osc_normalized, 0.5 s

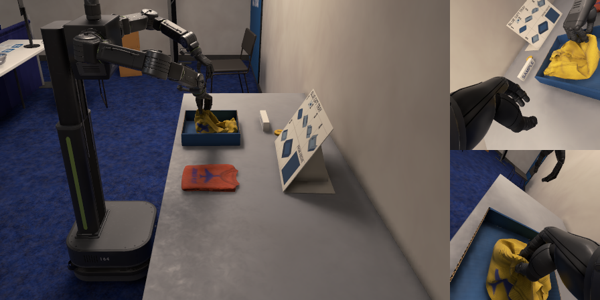R 502 -7 116, -1 -1 -100, 40 92 -1, 2, tips 11 24 104, 18 38 104, 3 38 105, -11 39 102, -23 40 92. L 509 261 202, 0 0 -100, -89 45 0, 29, tips 13 -19 104, 18 -60 105, 3 -60 105, -10 -60 102, -23 -62 92. Base. Camera 572 -1737 808, 2 89 -46, 100 -2 1

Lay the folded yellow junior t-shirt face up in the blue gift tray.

[0.067, 0.069, 0.041, 0.003, 0.000, -0.071, 1.00, 0.000, 0.000, 0.000, 0.000, 0.000, 0.000, 0.000, 0.000, 0.000, 0.000, 0.000, 0.000, 0.000, 0.000, 0.000, 0.001, 0.002, -0.001, 0.000, 0.000, 0.000, 0.29, 0.000, 0.000, 0.000, 0.000, 0.000, 0.000, 0.000, 0.000, 0.000, 0.000, 0.000, 0.000, 0.000, 0.000, 0.000, 0.000, 0.000, 0.000]
